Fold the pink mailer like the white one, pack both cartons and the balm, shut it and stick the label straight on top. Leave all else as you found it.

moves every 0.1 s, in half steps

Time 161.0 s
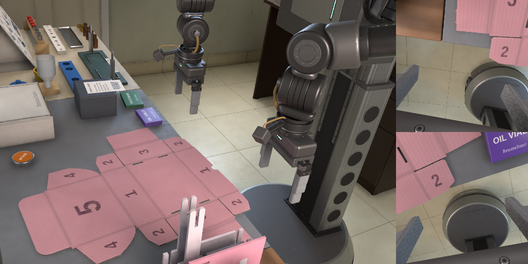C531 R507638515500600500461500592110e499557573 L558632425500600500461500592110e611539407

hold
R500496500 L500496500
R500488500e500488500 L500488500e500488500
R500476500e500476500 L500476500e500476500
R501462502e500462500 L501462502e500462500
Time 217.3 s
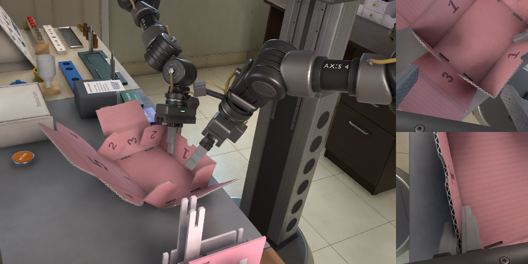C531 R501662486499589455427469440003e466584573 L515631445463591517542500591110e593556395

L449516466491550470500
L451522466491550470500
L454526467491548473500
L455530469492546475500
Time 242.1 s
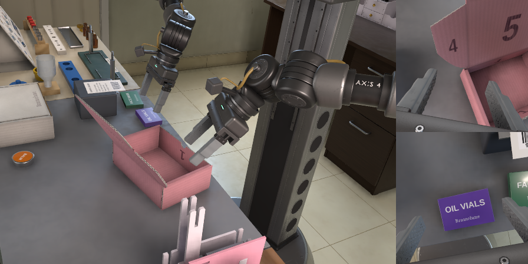C531 R480650532470594484454500589103e484584615 L510620431437577492487501599066e610564400

L479452459498538497500
L475458459498538492500
L469464460498538489500
L470470462499536487500
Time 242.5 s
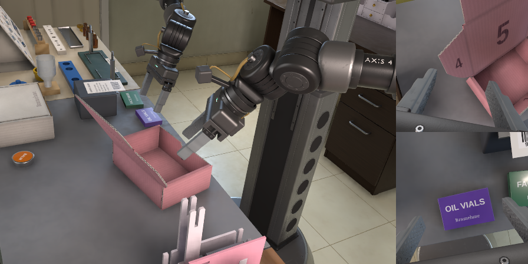C531 R480650532470594484454500589103e484584615 L506612423440580506513502599066e605552393

L471476468500534484500
L474478473500532481500
L482486483501522486500
hold
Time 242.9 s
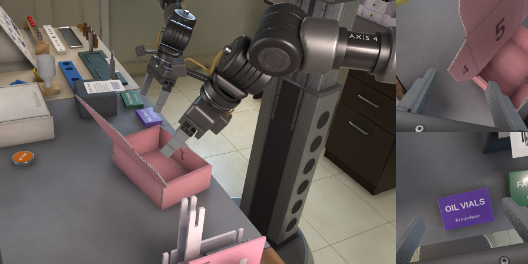C531 R480650532470594484454500589103e484584615 L501608417451585518533500594066e594544390

hold
hold
hold
hold
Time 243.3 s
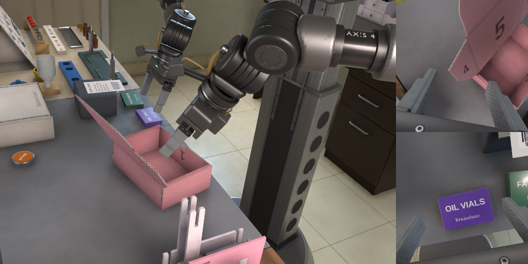C531 R480650532470594484454500589103e484584615 L501608417452586518534499594066e594544389

hold
R501500502
hold
hold
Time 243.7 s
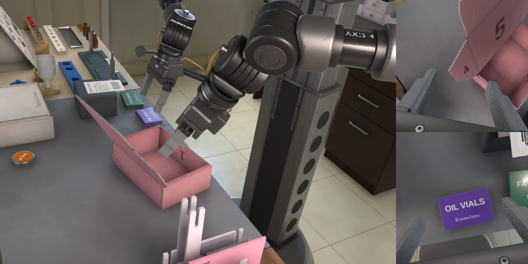C531 R480650533470594484454500589103e484583615 L501608417452586518534499594066e594544389

R501500502
hold
R501504502500500500497
R498530501e526510505
R498558501e540518501
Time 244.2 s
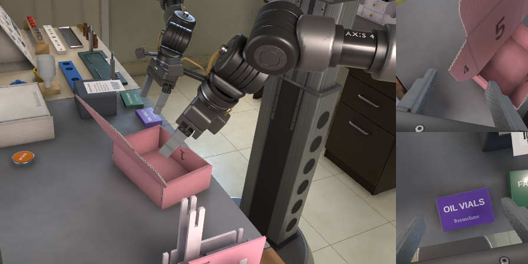C531 R480653533470594484454500589100e485584615 L501608417452586518534499594066e594544390

R501568502500500500497e538518498
R500556500e519512493
R500534500e511506495
Re504502500
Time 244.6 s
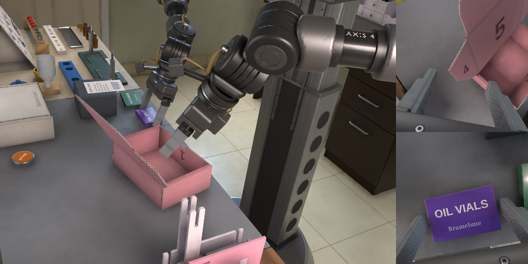C531 R480663533470594484454500589098e490587614 L501608417452586518534499594066e594544390

hold
R500500500500500500497
hold
R500500500500500500497
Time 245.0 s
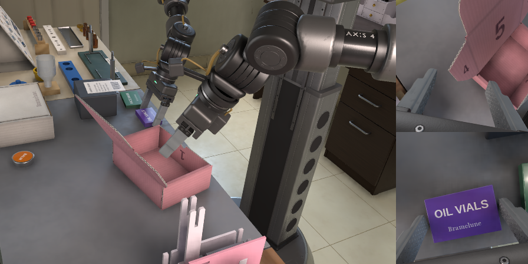C531 R480663533470594484454500589092e491587614 L501608417452586518534499594066e594544390

hold
R500498500500500500497
hold
R500500500500500500497
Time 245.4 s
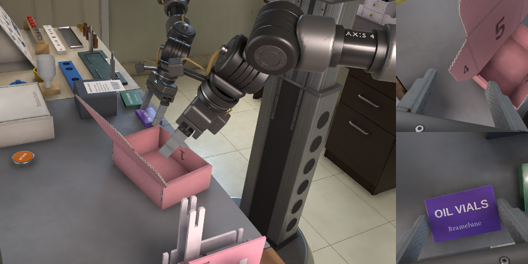C531 R480663533470594484454500589089e491587614 L501608417452586518534499594066e594544390

hold
R500500500500500500497
hold
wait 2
R501462490500498500500
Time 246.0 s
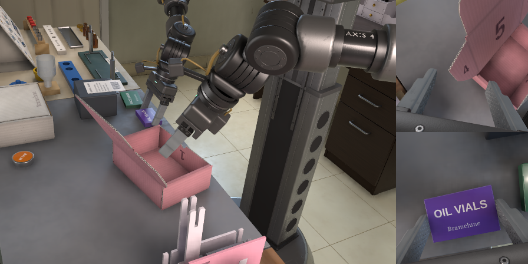C531 R480663533470594484454500589085e491587614 L501608417452586518534499594066e594544390

R503426475498496501500
R506404445494490501500
R510408421489484505500
R514424400487480506500
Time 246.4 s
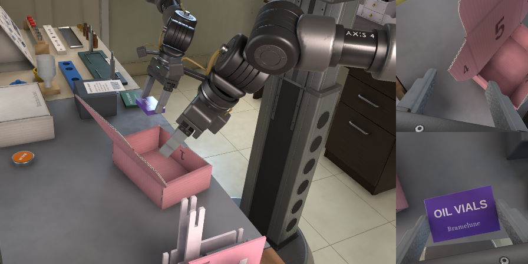C531 R482645522469592477447503585085e481585609 L501608417452586518534499594066e594544390

R511444392488480507500
R517470382489482505500
R518484376490484504500
R521492373490484504500
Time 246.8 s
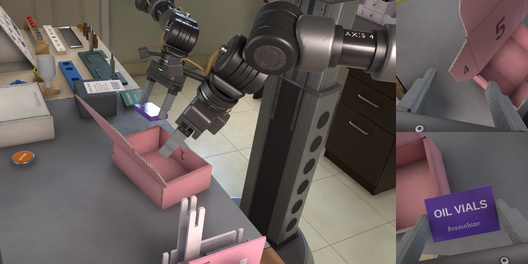C531 R485640499470590467437507578085e476588592 L501608417452586518534499594066e594544390

R520496371490486504500
R513506372495490503500
R508522378500494500500
R503542393506498499500
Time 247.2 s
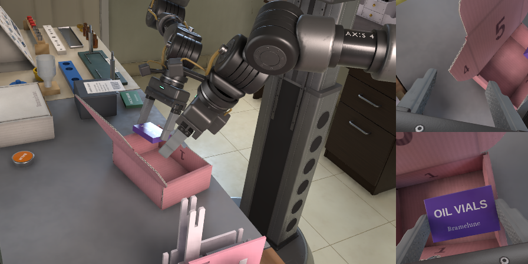C531 R487641478470588463433508573085e487595573 L501608417452586518534499594066e594544390

R500562416511502495500
R498582450519504493500
R496594479524506493500
R497580499519504493500
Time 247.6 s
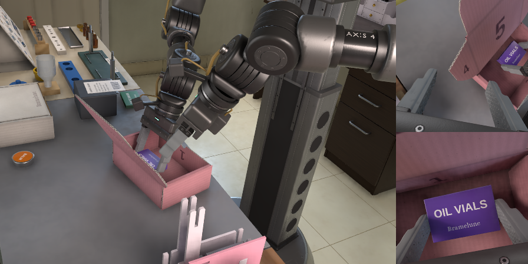C531 R487658465474593476435501576085e499597557 L501608417452586518534499594066e594544390

R497550502e509498480
R499524503e498500497
Re494500501
hold
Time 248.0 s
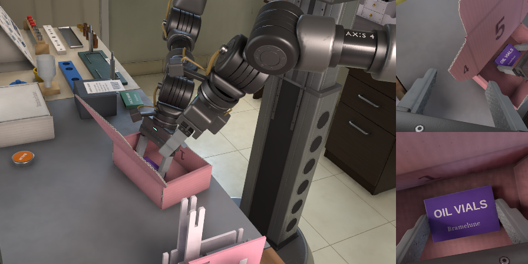C531 R487662466475594478435500576085e500597554 L501608417452586518534499594066e594544389

hold
R499502503500500500511
hold
hold
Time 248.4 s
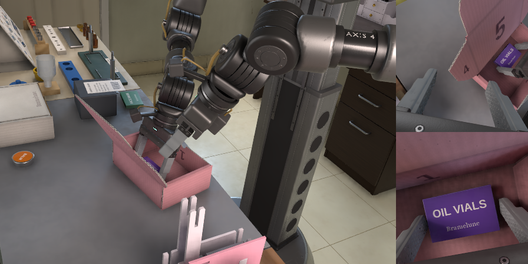C531 R487663466474594478435500576096e500597555 L501608417452586518534499594066e594544389

R500498500
R500490500498500501500
R503452501490498504500
R503410505483496506514
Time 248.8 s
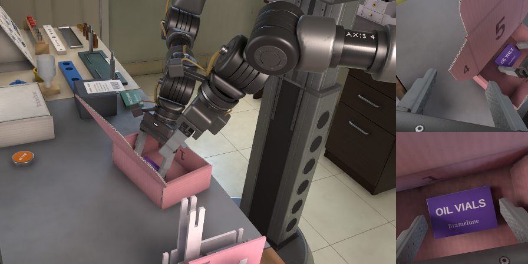C531 R487657466473593474434502575096e499597556 L501608417452586518534499594066e594544389

R503392517476496507500
R499400536474498507500
R488430568480502503500
R477456596490506499500
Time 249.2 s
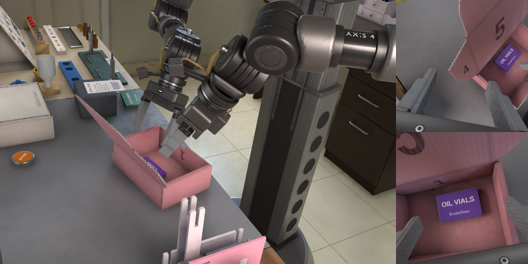C531 R486641472471588462433510574110e489596569 L501608417452586518534499594066e594544389

R469474615498510497500
R469480618501510497500
R470486619502510499500
R469492618500510500500
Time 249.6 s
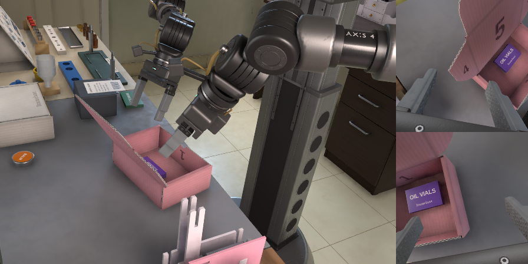C531 R480637497470588463439511578110e486593591 L501608417452586518534499594066e594544389

R467498619503510501500
R467504619504510502500
R467510619507512503500
R466516617505512501500e507454599
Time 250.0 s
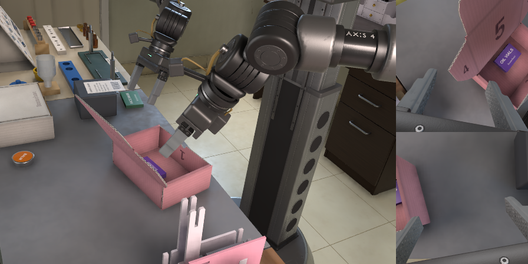C531 R475637517467588467443510582110e483585611 L501608417452586518534499594066e594544389

R468522616509514499500e537460599
R470528617511516498500e536458590
R469532618511518495500
R470540617513520494500
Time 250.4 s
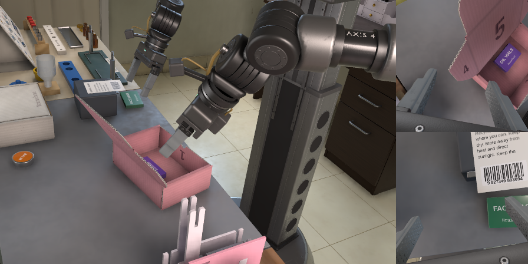C531 R468643542465591477454505588110e489577629 L501608417452586518534499594066e594544390

R469544615514522492500
R476544606514522489500
R486530572
R495514534
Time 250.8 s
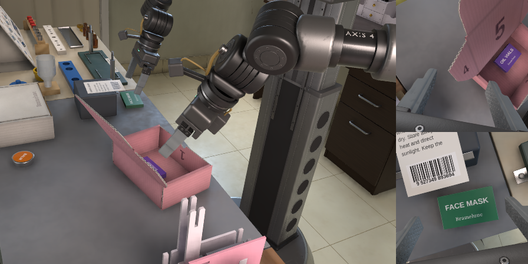C531 R464650559468594487464500593110e489570637 L501608417452586518534499594066e594544390

R500502504502502499500
hold
hold
hold
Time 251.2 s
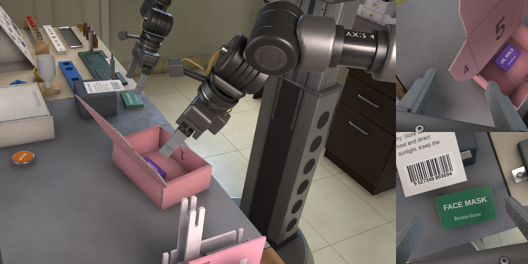C531 R464650559468594488465500594110e489570637 L501608417452586518534499594066e594544390

R498532501500500500497e501506495
R499560503e507516489
R499570503
R498556501
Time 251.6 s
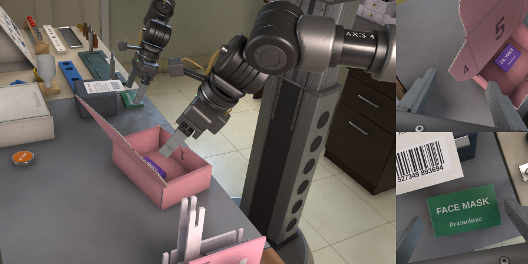C531 R464660560468594488465500594107e491573635 L501608417452586518534499594066e594544390

R500534500
hold
hold
R500498500500500500497
hold
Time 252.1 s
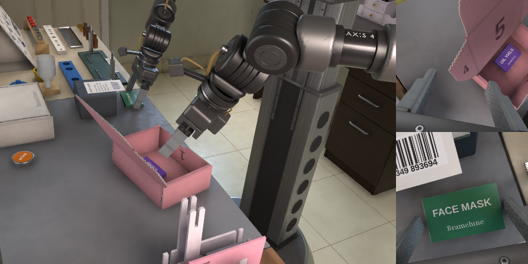C531 R464663560468594488465500594107e492574634 L501608417452586518534499594066e594544389

hold
R500500500500500500497
hold
R500500500500500500497
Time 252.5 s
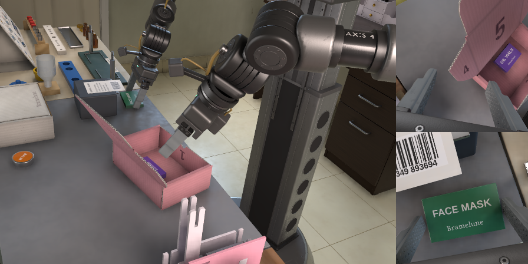C531 R464663560468594488465500594102e492574634 L501608417452586518534499594066e594544389

hold
R500500500500500500497
hold
R502500499500500500497
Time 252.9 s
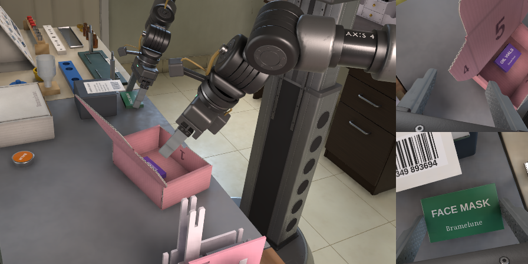C531 R464663560468594488465500594096e492574634 L501608417452586518534499594066e594544389

hold
hold
R500500500
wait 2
R503466489
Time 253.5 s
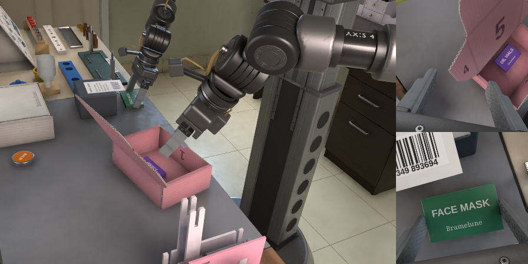C531 R464663560468594488465500594095e492574634 L501608417452586518534499594066e594544389

R506434475498498501500
R512418451497492502500
R520428429493484504500
R525438410491478505500e490524464
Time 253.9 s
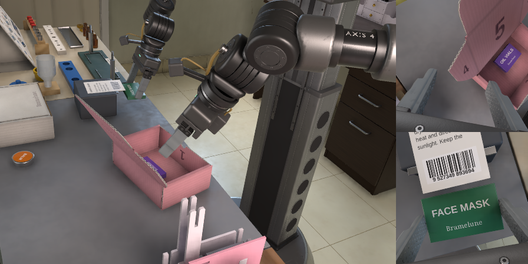C531 R466650551468593485460501592095e491575633 L501608417452586518534499594066e594544389

R529442398491476505500e491534451
R529456393490478504500e491540440
R530468392490482504500
R530484392492484502500
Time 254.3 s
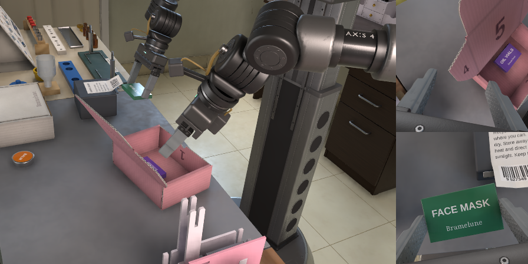C531 R471642534468591476449505586095e489582622 L501608417452586518534499594066e594544390

R532492391495486503500
R533496389495488503500
R533496389495488503500
R534498388494488501500
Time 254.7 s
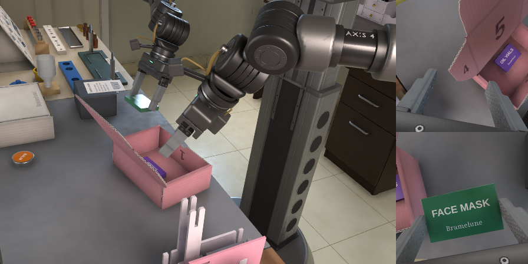C531 R477640510468589469440507580095e478586603 L501608417452586518534499594066e594544390

R535498389494488501500
R534498390494488501500
R532498391495488503500
R529506391498490501500
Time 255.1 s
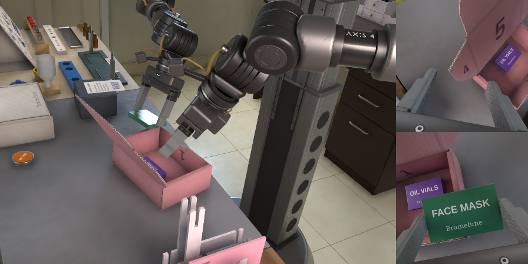C531 R484640489470588463434508575095e477590583 L501608417452586518534499594066e594544390

R521514393
R517532398505498497500
R509548410510502496500
R503568440519504493500
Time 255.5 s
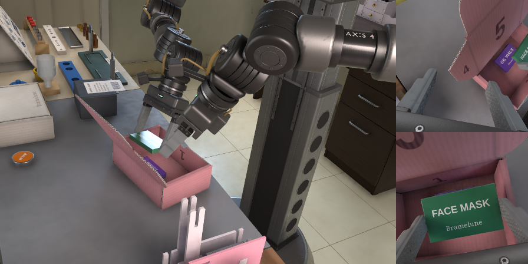C531 R487645469471589465433507574095e485593564 L501608417452586518534499594066e594544390

R497578472525506492500
R498568497521506492500
R498546504
R498522504
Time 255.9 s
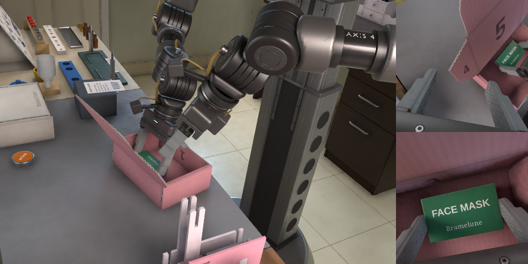C531 R487657465474594478435500576095e492595554 L501608417452586518534499594066e594544390

hold
hold
hold
R500502500500500500511
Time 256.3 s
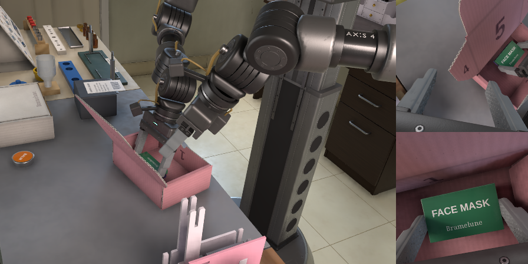C531 R487659466474594478435500576095e492594554 L501608417452586518534499594066e594544390

hold
hold
hold
R501476502497498502500
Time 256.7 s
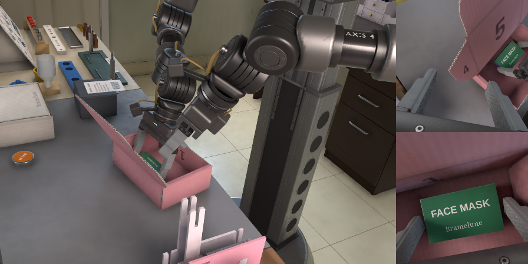C531 R487659466474594478435500576106e492595554 L501608417452586518534499594066e594544390

R505436504487496506500
R500412512475492508497
R494412520468488513500
R476434541468482513500
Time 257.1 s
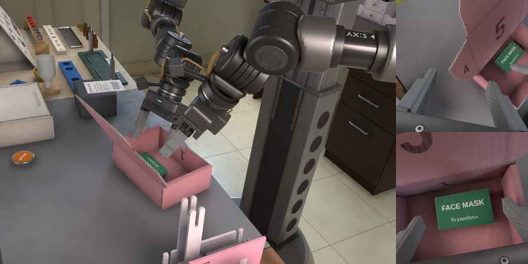C531 R487645467470589464432507573103e484593563 L501608417452586518534499594066e594544390

R453454561472472512497e385446599
R434470580480466510500e400440620
R426476590487462506497e419438624
R430480592497462499500e433434613
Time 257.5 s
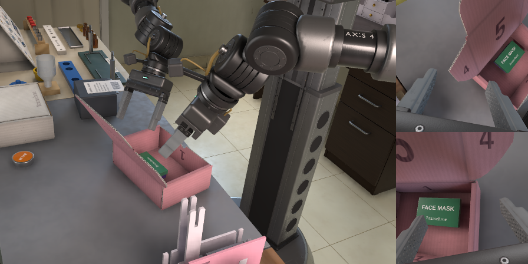C531 R474637483476580445416511553097e465583583 L501608417452586518534499594066e594544390

R428484598507460493497e429422590
R430488597518462491500e425412562
R428494600527466491497e429412541
R429498599533474492500e438420521
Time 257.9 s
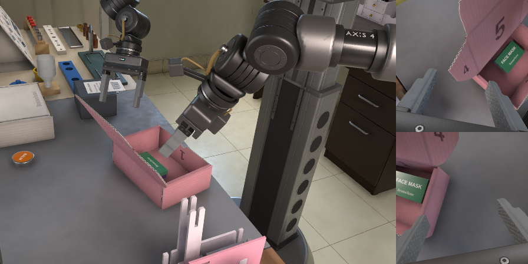C531 R463635499491585449407511535091e452567597 L501608417452586518534499594066e594544390

R429502599537480496497
R430502597542484500500
R431504594544488503497
R443502572536494506500
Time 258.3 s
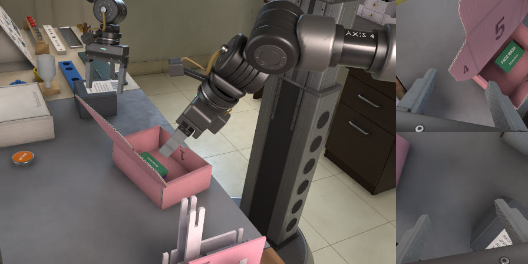C531 R448636520496597474403503525085e444556598 L501608417452586518534499594066e594544390

R468502540521498504497
hold
R500502500503500501497
hold
